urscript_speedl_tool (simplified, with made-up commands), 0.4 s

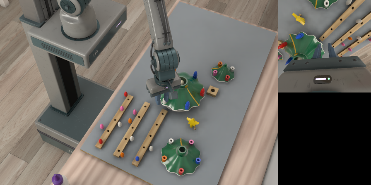R 85 1041 714, 0 100 0, -92 0 -38, 23. Base. Camera 1155, 0 81 58, 100 0 0

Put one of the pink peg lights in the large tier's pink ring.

speedl(in_tool([-0.078, 0.185, 0.080, 0.01, 0.01, -0.09]), a=5)
rq_move(203)
set_base([0.000, 0.000, 0.000])
